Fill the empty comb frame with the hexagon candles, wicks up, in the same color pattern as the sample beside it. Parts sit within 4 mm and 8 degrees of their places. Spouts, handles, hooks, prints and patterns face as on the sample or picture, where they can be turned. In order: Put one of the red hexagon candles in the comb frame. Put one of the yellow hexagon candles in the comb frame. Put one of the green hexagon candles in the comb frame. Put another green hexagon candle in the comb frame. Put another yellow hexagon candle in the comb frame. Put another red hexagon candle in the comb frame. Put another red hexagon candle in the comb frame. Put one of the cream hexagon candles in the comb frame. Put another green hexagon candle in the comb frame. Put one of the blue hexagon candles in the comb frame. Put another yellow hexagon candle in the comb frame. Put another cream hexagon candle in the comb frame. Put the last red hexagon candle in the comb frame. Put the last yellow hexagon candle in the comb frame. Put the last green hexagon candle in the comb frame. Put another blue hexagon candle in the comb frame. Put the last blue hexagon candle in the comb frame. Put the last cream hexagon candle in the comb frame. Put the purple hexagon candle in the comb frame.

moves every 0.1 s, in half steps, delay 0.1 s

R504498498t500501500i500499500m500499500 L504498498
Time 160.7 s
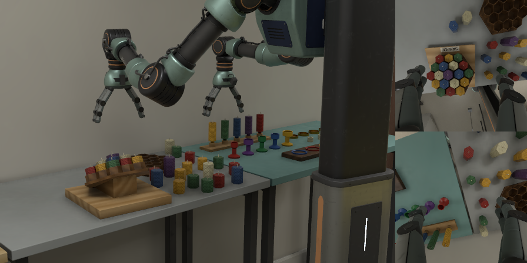C513 R524605790500600500412500453126t500425646i512574647m488574647e579544732 L438594709500600500588500547126t500575645i512426647m488426647e476560643

R508494499t500509500i500491500m500491500
R514488499t500512500i500488500m500488500
R534482500500504500500t500511500i500489500m500489500 L502496500
R558478502500508500500t500508499i500490499m500490499
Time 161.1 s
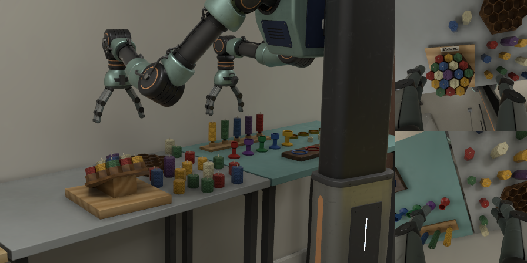C513 R525603790500600500412500453112t500435646i512564647m488564647e579545731 L438594709500600500588500547126t500575645i512426647m488426647e476560643

R504498498500500500500t500507500i500489500m500489500 L504498500
Rt500506500i500489500m500489500 L502498500
Rt500506500i500488500m500488500
Rt500507500i500489500m500489500
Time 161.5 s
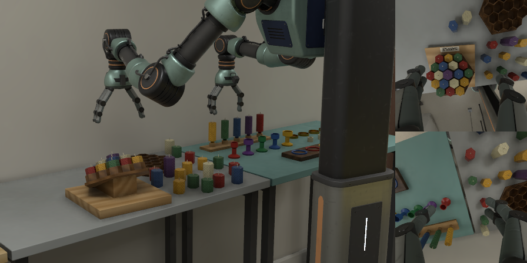C513 R526603790500600500412500453091t500443646i512551647m488551647e580546731 L438594709500600500588500547126t500575645i512426647m488426647e476560643

Rt500508500i500489500m500489500
Rt500508500i500488500m500488500
Rt500509500i500488500m500488500
Rt500509500i500495500m500495500
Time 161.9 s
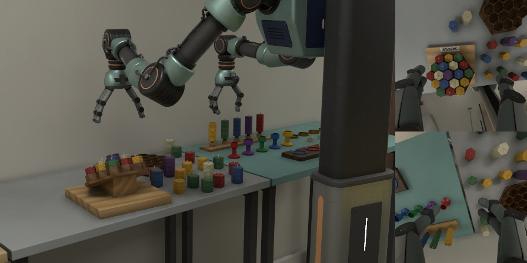C513 R526603790500600500412500453072t500451646i512540647m488540647e580546731 L438594709500600500588500547126t500575645i512426647m488426647e476560643

Rt500509500i500495500m500495500
Rt500510500i500496500m500496500
Rt500501499i500497499m500497499
Rt500512498i500489498m500489498
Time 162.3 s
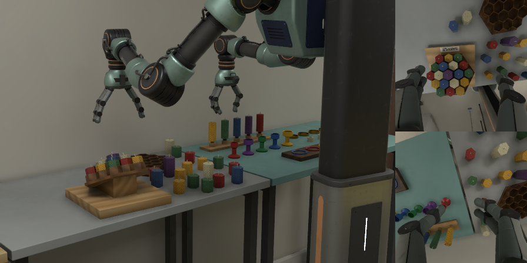C513 R526603790500600500412500453053t500462646i512532647m488532647e580546731 L438594709500600500588500547126t500575645i512426647m488426647e476560643

Rt500505500i500499500m500499500
hold
Rt500500501
R508498501500502502500
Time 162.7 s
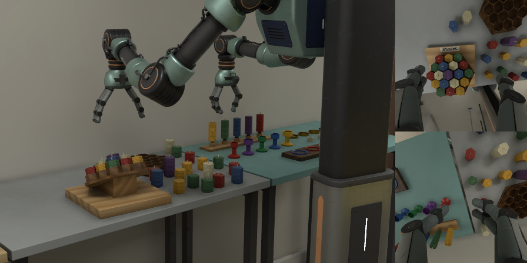C513 R526603790500600500412500453043t500468645i512529647m488529647e580546731 L438594709500600500588500547126t500575645i512426647m488426647e476560643

R521498507500506502500
R543502515500512500500
R566504523500520500500
R590506526500526500500
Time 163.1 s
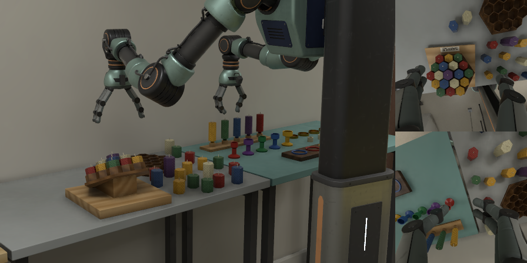C513 R529603792500600500410500457044t500469646i512530647m488530647e582548731 L438594709500600500588500547126t500575645i512426647m488426647e476560643

R604508519500530500500
R611510508500532500500
R614510498500534500500
R611510488500532500500
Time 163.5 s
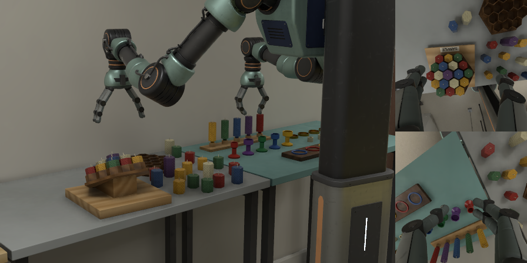C513 R552606796499600500402499480044t500469646i512530647m488530647e594558730 L439594709500600500588500547126t500575645i512426647m488426647e476560643

R611510480500534500500
R608508470498532500500
R606508463498532498500
R603510455500532498500
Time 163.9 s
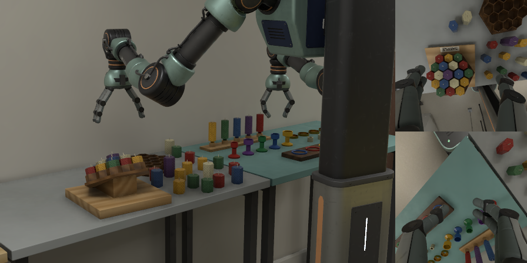C513 R575608791499600500400499504044t500469646i512530647m488530647e610569724 L438594709500600500588500547126t500575645i512426647m488426647e476560643

R601510449500534500500
R596508445498532500500
R596508439498532500500
R592508435500534500500
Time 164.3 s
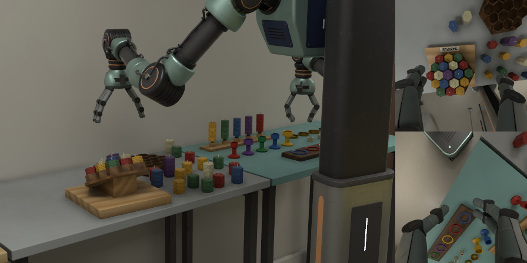C513 R596610781499600500404499527044t500469646i512530647m488530647e631575716 L439594709500600500588500547126t500575645i512426647m488426647e476560643

R589508432500534500500
R585506428498532500500
R577506428498530500500
R564504437498526500500 L502498498
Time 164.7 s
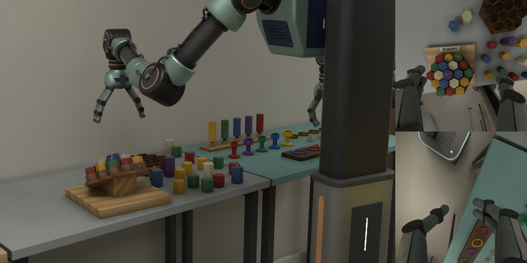C513 R614611766499600500413499549044t500469646i512530647m488530647e659573706 L439594709500600500588500547126t500575645i512426647m488426647e476560643

R549504448498522500500
R528502468500514500500
R515500483
R506498494500502500500
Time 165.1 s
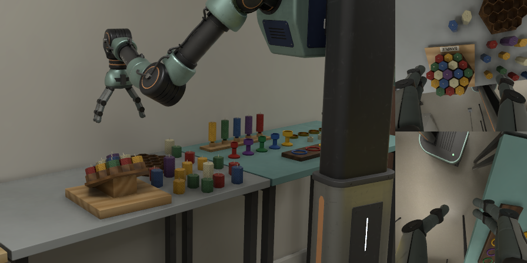C513 R623612757499600500420499561044t500469646i512530647m488530647e679563702 L439594709500600500588500547126t500575645i512426647m488426647e476560643

hold
hold
hold
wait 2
R502498498
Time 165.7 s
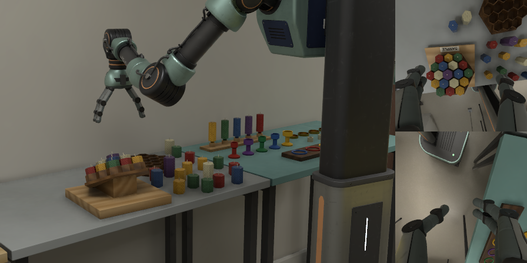C513 R623612757500600500421500561044t500469646i512530647m488530647e681562702 L439594709500600500588500547126t500575645i512426647m488426647e476560643

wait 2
R502498498
B500500503
B500500510
B500500520
B500500529
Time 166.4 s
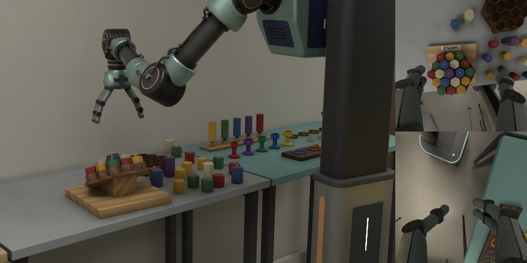C513 R622612757499600500420500560044t500469646i512530647m488530647e681561703 L438594706500600500587500549126t500575645i512426647m488426647e476560642

B500500538
B499500547
B499500555
R502498498 B499500563
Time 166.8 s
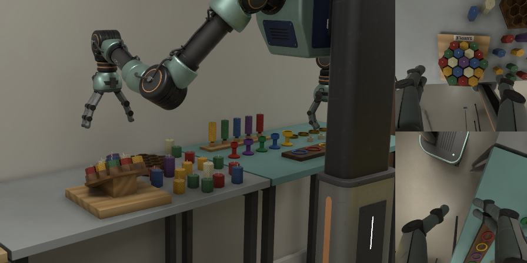C513 R611612760500600500414500551044t500469646i512530647m488530647e674561712 L433594691500600500582500557126t500575645i512426647m488426647e478560630

B500499568
B500499574
B500500577
B499500581
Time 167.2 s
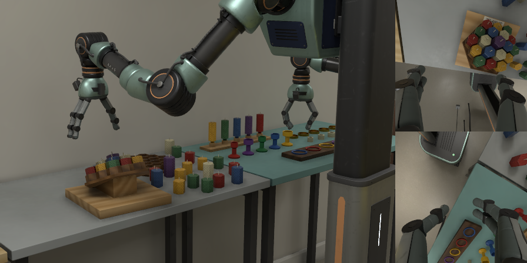C513 R585612762500600500405500531044t500469646i512530647m488530647e660561728 L427594655500600500567500574126t500575645i512426647m488426647e484560609

B499500582
B499500583
B500500585
B500499582
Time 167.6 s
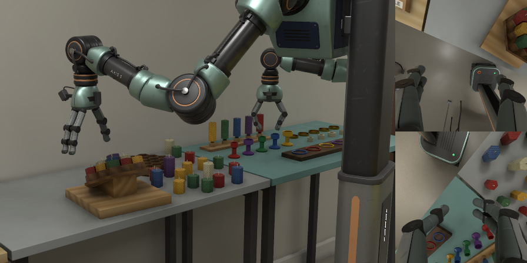C513 R558612758500600500400500507044t500469646i512530647m488530647e639561743 L431594615500600500547500588126t500575645i512426647m488426647e496560584

B499499580
B499500577
B499500571
B500500565
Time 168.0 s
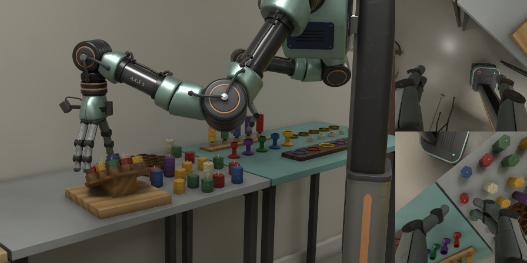C513 R536612749500600500401500486044t500469646i512530647m488530647e616561752 L441594584500600500528500596126t500575645i512426647m488426647e514560564

B500500559
B500500552
B499500543
B500500535
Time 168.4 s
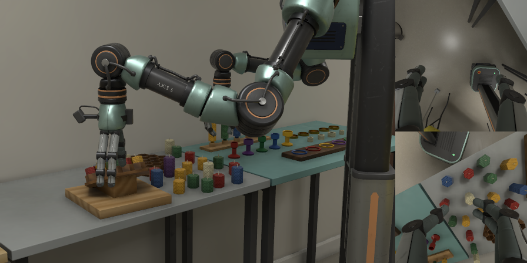C513 R518612737500600500406500467044t500469646i512530647m488530647e597561755 L456594556500600500509500600126t500575645i512426647m488426647e530560553

B500500526
B500500516
hold
hold
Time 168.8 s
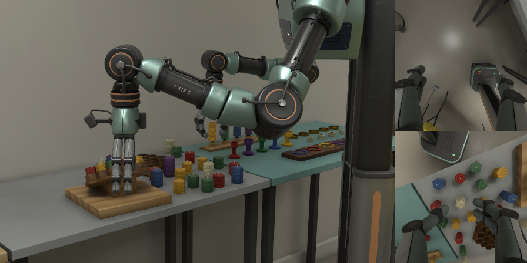C513 R512612732500600500408500461044t500469646i512530647m488530647e588561756 L463594548500600500502500600126t500575645i512426647m488426647e538560548

hold
R504502504 B500500500
R509506507500502500500
R517516517500506500500
